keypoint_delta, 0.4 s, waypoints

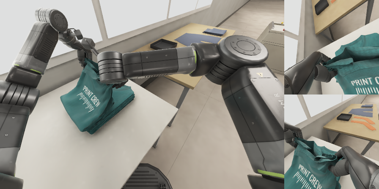R -155 306 352, -60 78 17, 46 16 88, 2, tips 12 39 124, 16 57 126, 3 57 126, -13 50 123, -28 51 109. L -314 307 486, -19 95 -24, -39 -30 -87, 2, tips 21 -37 125, 27 -55 126, 4 -52 125, -13 -47 122, -28 -49 109. Base. Head 0 42. Camera 1311, 0 75 67, 100 0 0

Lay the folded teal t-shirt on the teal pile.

R540565540491492489486494481t507533483i504479491m501489495r500499499l500500500 L542566540488491489483491480t499465483i492519491m500509495r500500500l500500500 B500500500
